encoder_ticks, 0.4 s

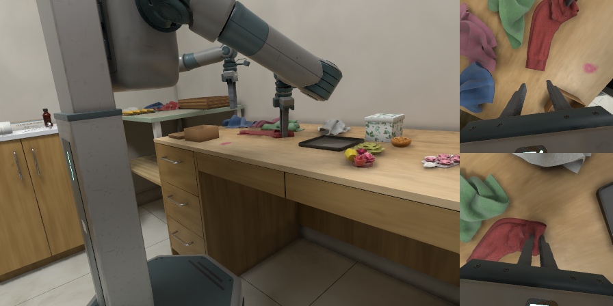R joints 56 21 -66 92 57 -90 95, 633 -47 748, 10 15 -98, -54 -82 -18, 15. L joints 75 43 -76 105 80 -96 10, 595 235 872, 0 0 -100, -77 -64 0, 54. Torso joints 668. Base. Camera -282 -832 962, 60 77 -23, 77 -63 -9
2682,2288,1300,3096,2695,1029,3125,15,2900,2540,1181,3244,2957,958,2164,54,668,0,0,2048

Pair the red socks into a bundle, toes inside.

2681,2287,1299,3092,2694,1030,3123,10,2900,2539,1181,3244,2957,958,2163,54,668,0,0,2048
